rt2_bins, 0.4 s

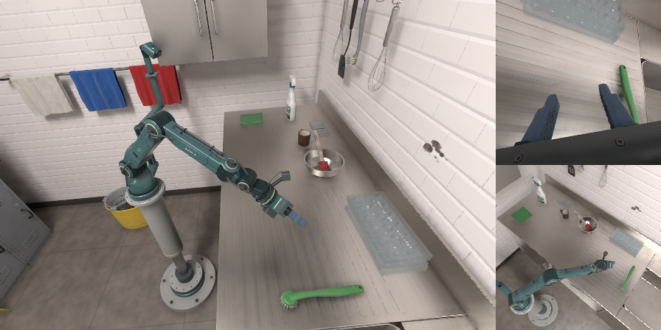R 624 -333 1032, 69 -19 -70, 26 -83 48, 54. Camera 478 -807 1647, 1 78 -62, 100 -6 -7

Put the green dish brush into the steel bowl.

0 110 53 118 130 138 95 130
